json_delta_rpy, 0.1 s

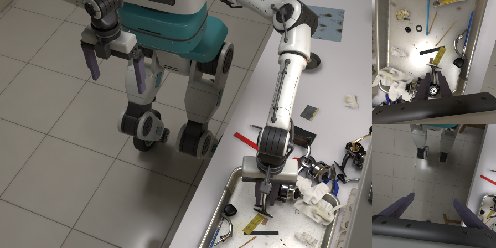R 436 64 1016, 0 0 -100, 0 100 0, 128. L 519 513 816, -1 0 -100, 28 -96 -1, 24. Camera 1175 630 1954, -56 -28 -78, -40 92 -5

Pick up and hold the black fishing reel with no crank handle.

{"left": {"position": {"x": -0.3, "y": 0.2, "z": -5.5}}}
